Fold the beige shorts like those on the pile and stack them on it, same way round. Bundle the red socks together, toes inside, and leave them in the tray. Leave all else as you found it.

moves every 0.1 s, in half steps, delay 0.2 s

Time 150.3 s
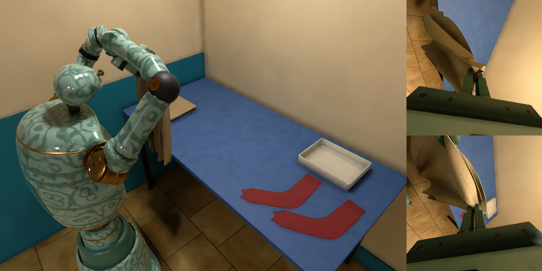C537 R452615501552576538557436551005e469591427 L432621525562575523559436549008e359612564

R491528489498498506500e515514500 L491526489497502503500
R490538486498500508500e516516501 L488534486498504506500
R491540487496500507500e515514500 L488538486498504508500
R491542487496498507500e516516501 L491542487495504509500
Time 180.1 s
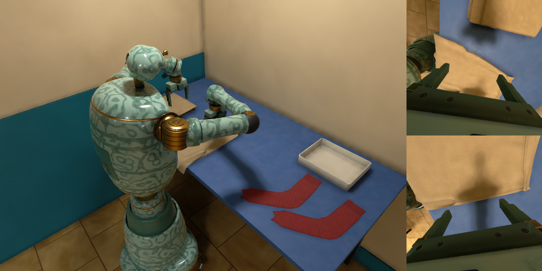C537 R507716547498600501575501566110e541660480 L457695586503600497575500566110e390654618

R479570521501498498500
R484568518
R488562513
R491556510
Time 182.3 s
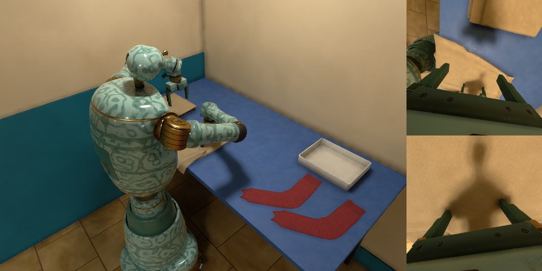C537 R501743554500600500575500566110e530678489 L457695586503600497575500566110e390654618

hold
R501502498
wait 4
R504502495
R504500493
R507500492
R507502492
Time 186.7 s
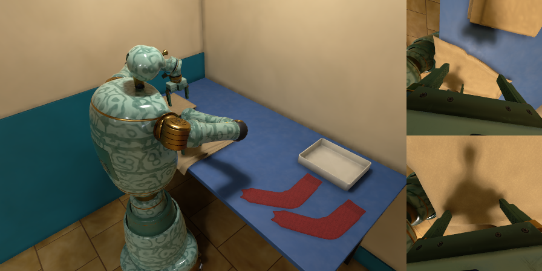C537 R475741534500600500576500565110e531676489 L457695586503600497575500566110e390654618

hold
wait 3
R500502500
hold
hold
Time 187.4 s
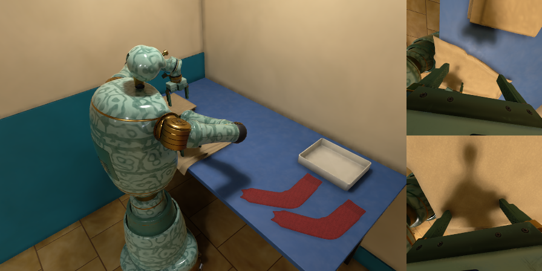C537 R475742534500600500576500565110e530679489 L457695586503600497575500566110e390654618

R500502500
hold
R499502498
R499502498
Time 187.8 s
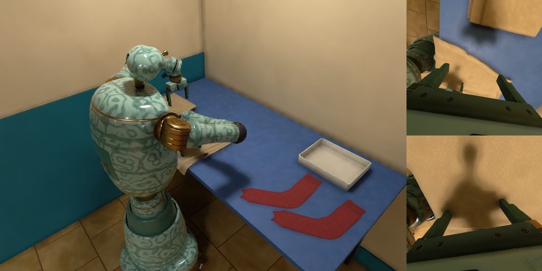C537 R475743534500600500576500565110e530679489 L457695586503600497575500566110e390654618

hold
R500502500
hold
hold
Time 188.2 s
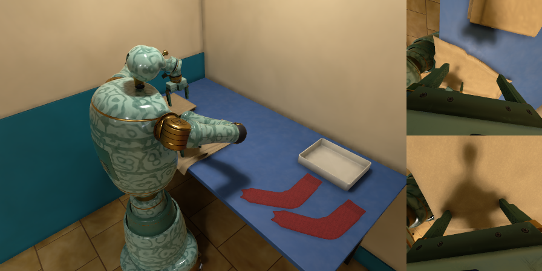C537 R475743534500600500576500565110e530680489 L457695586503600497575500566110e390654618

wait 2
R501500496
R504502495500502500500
R504502495
R504500493500504500500
R504500493
R506502494500504500500
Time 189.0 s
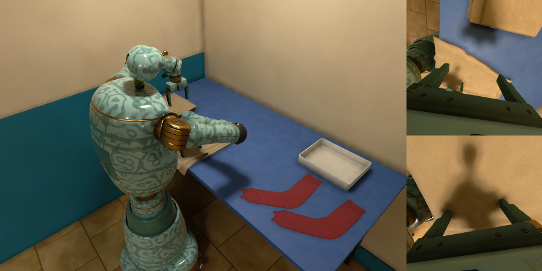C537 R475744533500600500576500565110e531680488 L457695586503600497575500566110e390654618

R506502494498504499500
R507500492498504499500
R507500492500504500500
R506502494500504500500
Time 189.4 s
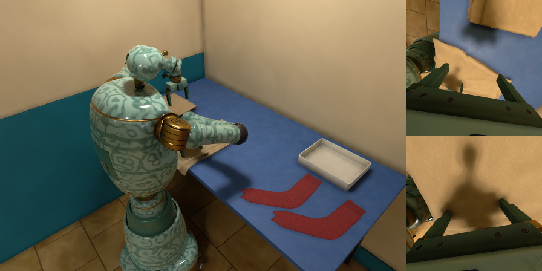C537 R476744532500600500578500563110e532679486 L457695586503600497575500566110e390654618

R504502493
R504500495500502500500
R504500495500502500500
hold
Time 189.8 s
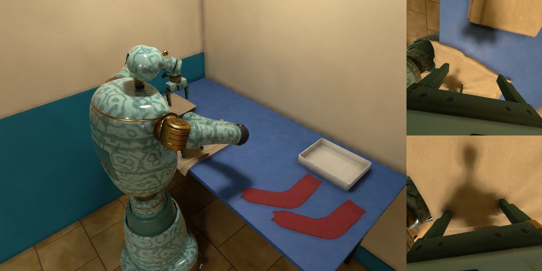C537 R478744531500600500579500561110e533679485 L457695586503600497575500566110e390654618

R501502496498502499500
hold
hold
R501498498
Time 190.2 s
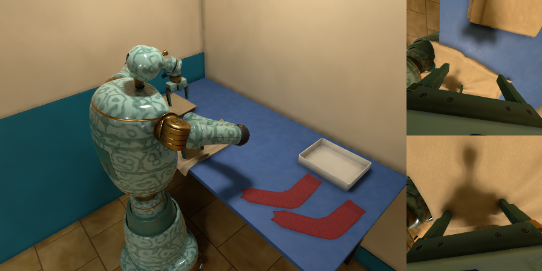C537 R478744530500600500580500560110e533679485 L457695586503600497575500566110e390654618

R501482498500498500500
R501464498500494500500
R500446500500492500500
R501436498500490500500
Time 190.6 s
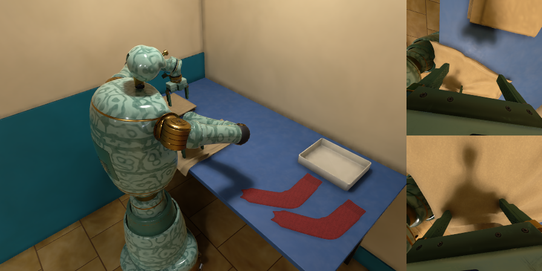C537 R478740530500600500579500562110e534676485 L457695586503600497575500566110e390654618

R506428495503492497500
R511426493506496494500
R514424488507500490500
R518426481509500490500e515434492
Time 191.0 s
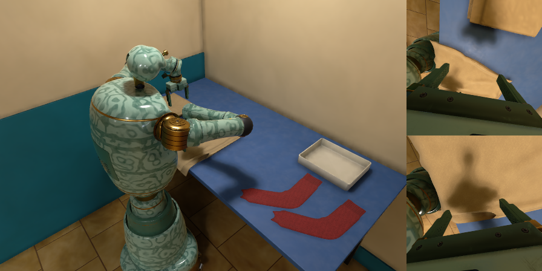C537 R479726529503600503575496566110e537665487 L457695586503600497575500566110e390654618

R522430477509500490500e518442481
R523438473507500490500e517446478
R522448475505500491500
R519460479504500493500
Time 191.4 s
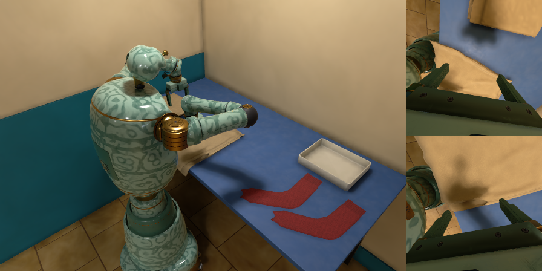C537 R483711525510599509575486565110e540652484 L457695586503600497575500566110e390654618

R512476487
hold
hold
hold
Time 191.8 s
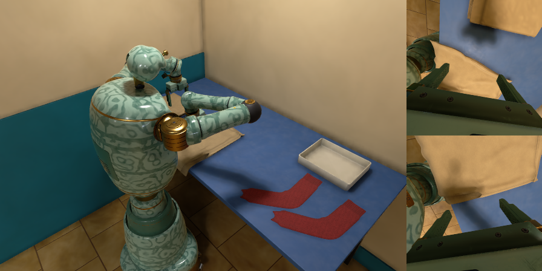C537 R486706522513599511574483565110e542646480 L457695586503600497575500566110e390654618

hold
hold
B494501500
B484503500
B473505500
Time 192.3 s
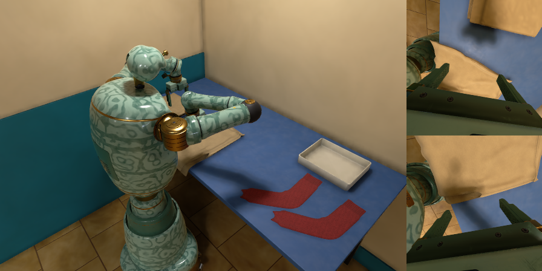C537 R486706522513599511574483565110e541646480 L457695586503600497575500566110e390654617

B462507500
B452509501
B444511501
R497498497 B438512501
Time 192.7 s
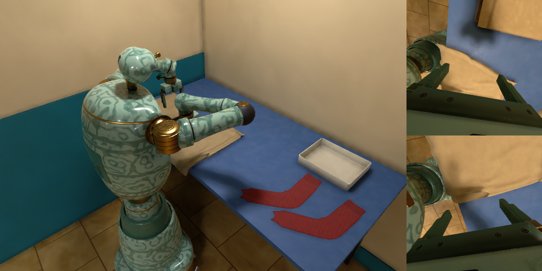C537 R475706515513599511574483565110e528646473 L446695579503600497575500566110e377654610

B434512500
B433512500
B434513501
B436512501
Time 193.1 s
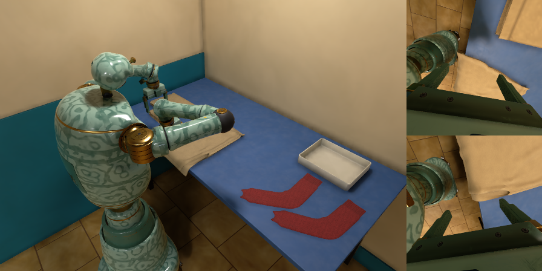C537 R452706502513599511574483565110e505646459 L422695566503600497575500566110e353654596

B441511500
B448510500
B457508500
B467506501
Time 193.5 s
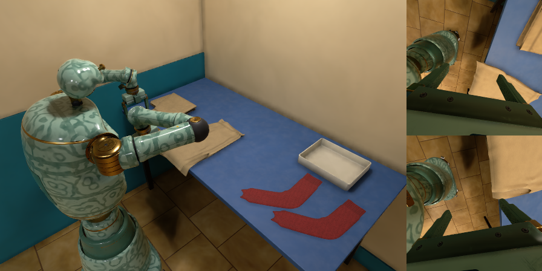C537 R429706489513599511574483565110e483646446 L399695553503600497575500566110e331654583

B478504501
B489502500
hold
hold
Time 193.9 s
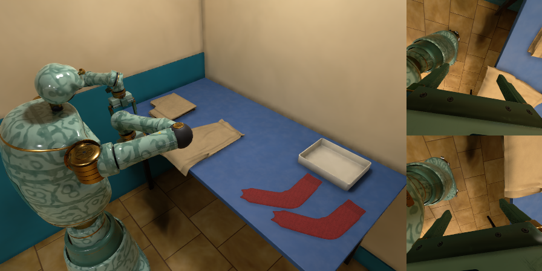C537 R418705482513598511574483565110e474646441 L388695546503600497575500566110e322654578

hold
hold
R510502501504500495500 L507506492504500495500
R523508507507500492500 L515514484509500490500
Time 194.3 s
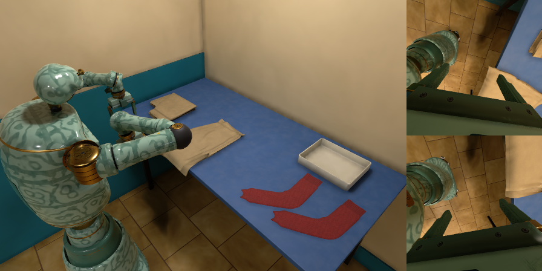C537 R418706483513599511574483565110e474646441 L389695547503600497575500566110e322654578

R531512509510500488500 L521518479512500487500
R533512508512500487500 L523520478514500488500
R535512509513500485500 L525522478515500486500
R537514509513500485500 L528524477517500484500
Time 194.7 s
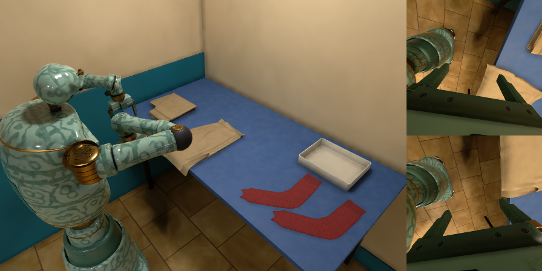C537 R423708484519597516573475564110e475648439 L392698543510599503574491566110e326657578

R539518510515500484500 L528528475518500482500
R541518510516500482500 L530528476518500481500
R542518513517500480500 L530530476519500479500
R540520512518500481500e505538478 L530532476521500479500
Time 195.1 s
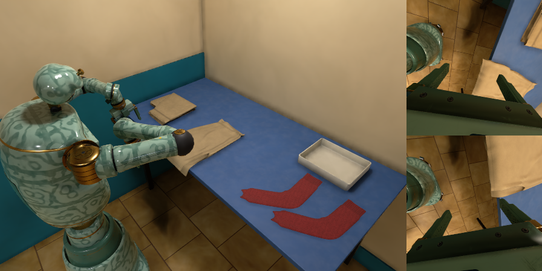C537 R430710486528593524570463561110e476650436 L397703539519597514573476565110e331661577

R538524514519500479500 L530534478522500477500
R536526511519500479500 L529534480523500478500
R531526514520500477500 L524534482524500476500
R528526513522500477500 L521536486524500476500
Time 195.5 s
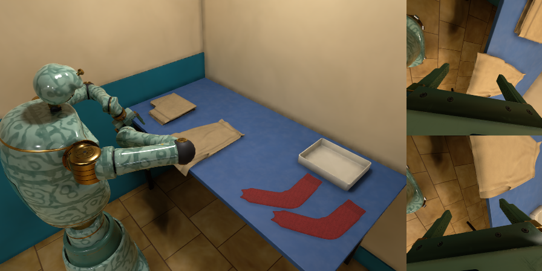C537 R439715489541584536563446555110e477657432 L404710535534590528567456560110e338668574

R521526513522500477500 L517538493524500476500
R515528511520500477500 L513538498524500476500
R513530512520500477500 L508538500525500474500
R513530512522500477500 L506538502523500473500
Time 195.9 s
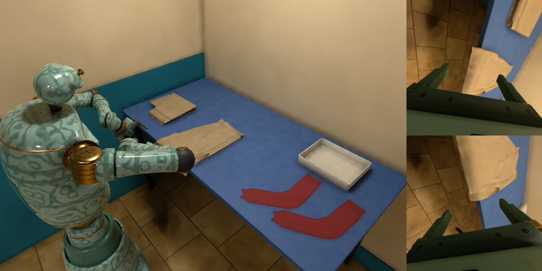C537 R445721492555568548552427545110e475668431 L409718532550575544557434549110e343682568

R512530510522500477500 L505538504523500473500
R510530509520500477500 L506538506522500475500
R510532509520500477500 L506536506522500475500
R508532507519500479500e480536511 L508536509522500475500
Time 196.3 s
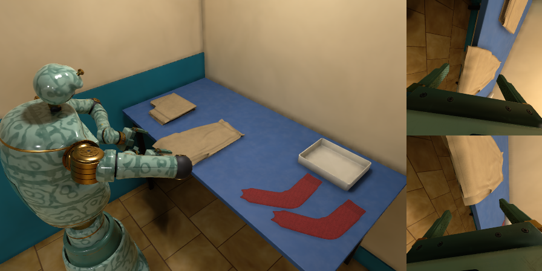C537 R448727494564553556540415535110e473675431 L411725532561559553544419539110e341688565

R506532506518498481500e479534508 L508536509522500477500
R506530506518498481500e477542499 L508534509522502477500
R505530506517500480500e474550488 L506532506519502479500
R503530503516500482500e473550485 L508530507518500481500
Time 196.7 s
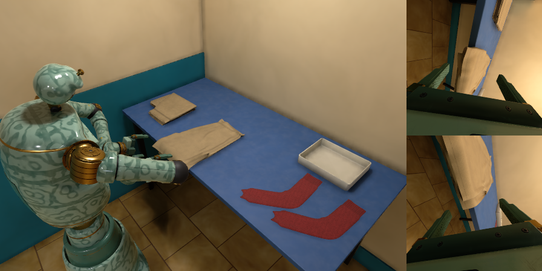C537 R450734496571534562526406522110e469684433 L412733534569538561528408525110e341693562

R502528501515500484500e474544484 L508528507518500482500
R502526501514500483500e475542486 L506528506516502482500
R501524502513500485500e474538488 L505526506514502483500
R499524502510500486500e475532492 L504524507513500485500
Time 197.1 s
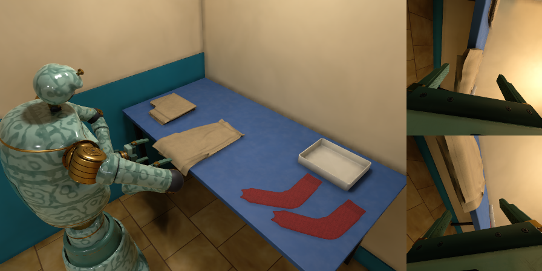C537 R451741497575515565511401509110e462696430 L415741536574516565513401510110e344699556

R501522498510500488500 L504520507512500489500
R501518498509498490500 L505518506509500490500
R500510500 L503510503506500494500
L500504500
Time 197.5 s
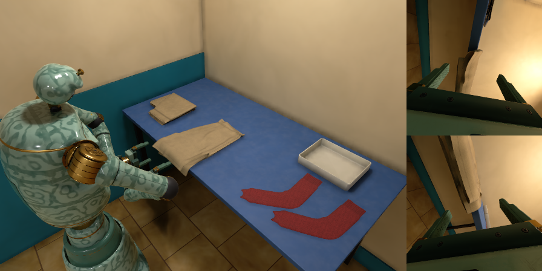C537 R451746497576502565501400501110e457702429 L416745537575502566502400501110e344703552

hold
hold
R500500500501500498485 L500500500500500500485
R500504500501494498500 L502502499501506498500
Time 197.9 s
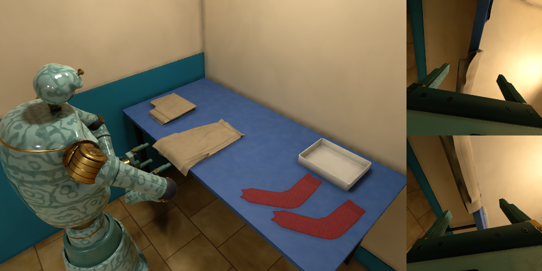C537 R451746497575500566500400500110e457702429 L416747537575500566500400500110e344704551

R498508501501488496500 L503506497502512499500
R499510504501486496500e506498495 L503510497504516499500
R498510506501484496500e505500491 L505510497505516497500
R499510504502482494500e507496492 L504508499503516497500
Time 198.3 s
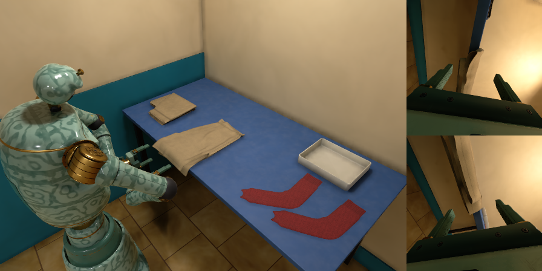C537 R451748498571498570498400499095e457702429 L416748537579498562499400498095e345703552

R499508504504482495500e507494496 L506508500503518497500
R501508504503482497500e507494498 L506508500505518497500
R502508507501482496500e507492496 L508508500505518497500e500492506
R504506507502482494500e507492498 L508506500504518499500e494494506
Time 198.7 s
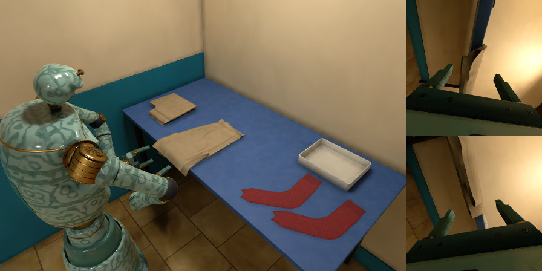C537 R451750499563495577495400497095e458701428 L417749537585495553497400496095e347701553

R502504507502482494500 L508506502504518499500e495492509
R501504509502480494500e509492499 L510504501505520497500e500492508
R503504509502482494500e507494496 L510504501505518497500e500492506
R504504507501484496500e507494498 L508502500503518497500e500492506
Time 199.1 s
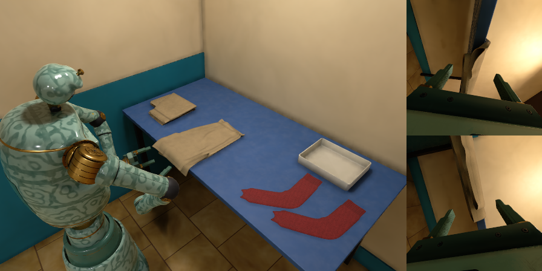C537 R451751500553491585492400495095e459700428 L419751537591492541494400493095e347700555

R504500507503482497500 L510502503503518497500e500492506
R504502507503482497500e506492500 L510502503505516497500e500492506
R505500510502484494500 L510500503504514499500e500492506
R504500507501486496500e505496497 L510498503502514499500e500492506
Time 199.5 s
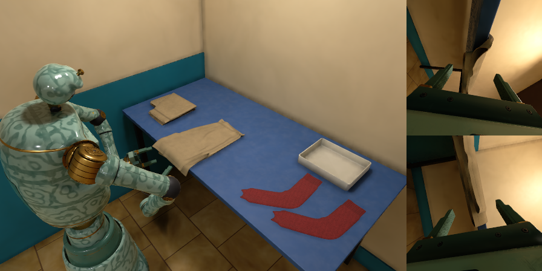C537 R453752502539488591489401491095e461698427 L422752538596488527490401491095e347698556

R504498507501486496500 L509498505503514497500e501494504
R506500506501488496500e504496495 L509500505505514497500e501496504
R506498508501492496500e503498497 L509500505e499498502
R508498507501496498500e501502496 L506498506502504499500e499500502
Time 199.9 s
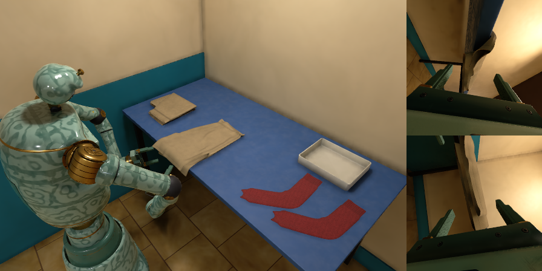C537 R454752504529486595487401489095e462697427 L424752538598486517488401489095e347697557

R508498507502498499500e501502498 L506498506e498500499
R508498507e498502499 L508498507e498502499
R508498509501500498500e498502499 L508498507501500498500e498502499
R508496507501500498500e499502498 L508498507e498502499
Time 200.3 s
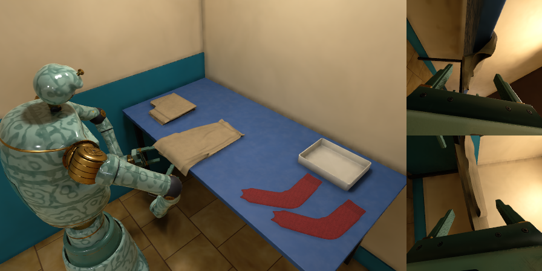C537 R455752505526485595486402488095e462697427 L425752539598485513486402488095e347697557

R508498507 L508498507
R508498507 L508496509
R508496509501500498500 L508496509502500499500
R508496507 L508496507
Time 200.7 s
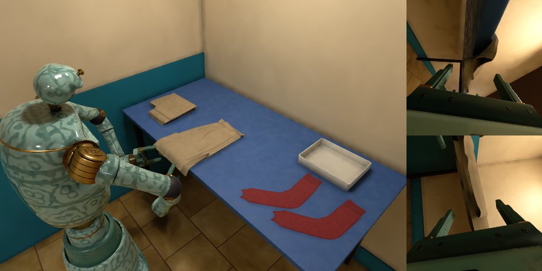C537 R457751507526484595485402487095e462697426 L427752541598484513486402488095e346697557

R508496507e497504495 L508498507e496504499
R508496507502500499500e498506493 L508498507e494504498
R508498507e499504498 L506498508501500498500e496504499
R506498506e500502500 L508496507e500502500
